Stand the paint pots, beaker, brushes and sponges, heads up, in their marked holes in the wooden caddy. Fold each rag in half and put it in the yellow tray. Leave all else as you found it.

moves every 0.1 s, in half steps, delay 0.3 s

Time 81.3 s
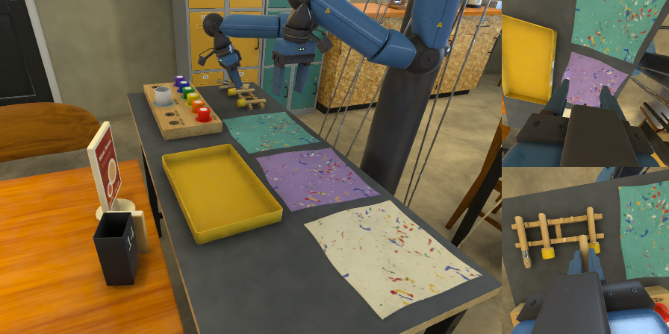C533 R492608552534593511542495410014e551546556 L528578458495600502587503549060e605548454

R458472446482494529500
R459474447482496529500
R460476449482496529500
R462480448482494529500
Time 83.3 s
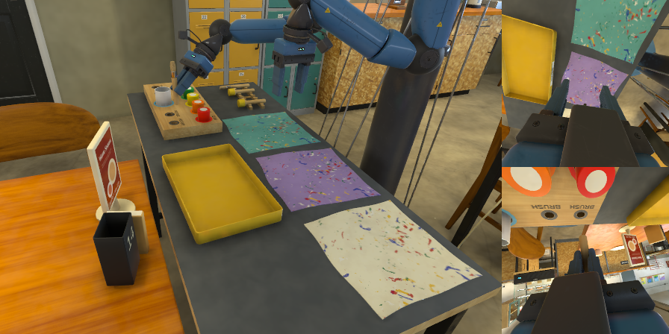C533 R446596491444567451565499424014e553546551 L528578458495600502587503549060e605548454

R501534502
R500526500
R500514500
hold
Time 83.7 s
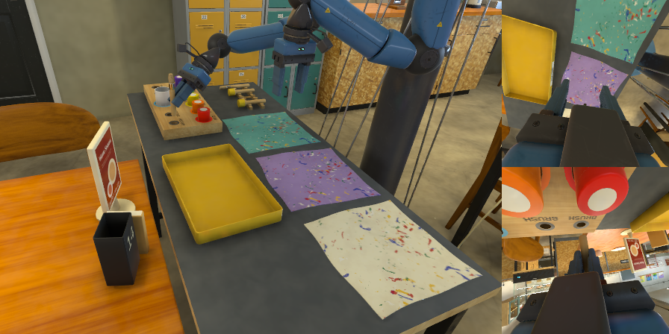C533 R445604490443565450565500424014e550545549 L528578458495600502587503549060e605548454

hold
R500500500
R500506500
R499508498
R499510498
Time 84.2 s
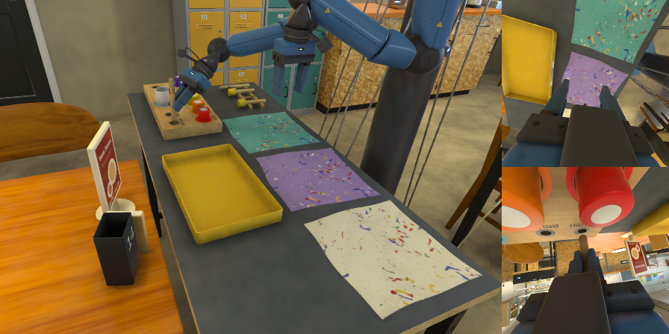C533 R445607490443565451565500424014e549545549 L528578458495600502587503549060e605548454

R500512500
R500510500
R500508500
R500510500
